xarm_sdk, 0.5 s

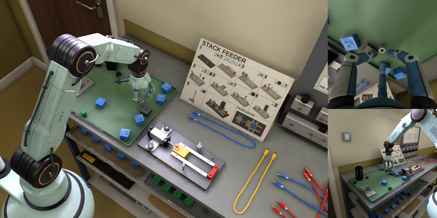R 519 -5 975, 0 0 -100, 97 23 0, 28, tips 0 -22 146, 19 11 147, -18 11 146. Base. Camera -181 -621 2104, 49 35 -80, 57 -82 -1
arm.set_servo_cartesian([518.6, -5.0, 974.6, 179.7, 0.1, 103.0])
arm.set_gripper_position(165)
arm.move_thumb(0.0, -21.8, 146.2)
arm.move_index(18.8, 11.1, 146.6)
arm.move_middle(-18.5, 11.3, 146.3)
base.move(0.0, 0.0, 0.0)

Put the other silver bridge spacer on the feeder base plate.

arm.set_servo_cartesian([518.3, -5.3, 937.8, 179.7, 0.1, 103.0])
arm.move_thumb(0.0, -21.5, 146.2)
arm.move_index(18.4, 10.8, 146.5)
arm.move_middle(-18.6, 11.4, 146.2)
